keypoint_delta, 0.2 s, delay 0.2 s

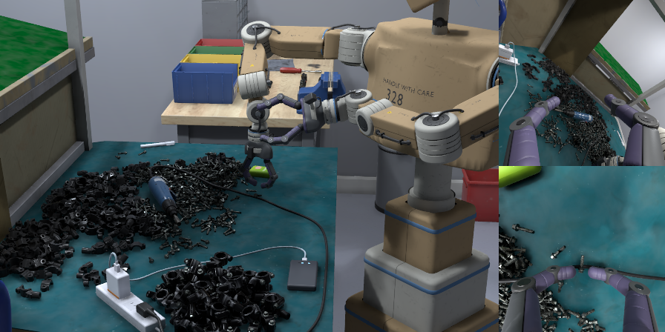R 19 845 2043, 0 100 0, 78 0 -63, 16, tips 0 -16 130, 0 16 131. L 31 564 1780, -98 18 8, -7 -70 71, 70, tips 0 44 146, 0 -43 146. Camera 877, 0 36 93, 100 1 0

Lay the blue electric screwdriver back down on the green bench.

R500521500497500502503500496t500500500i500500500 L500500500500497503500503496t500500499i500499500
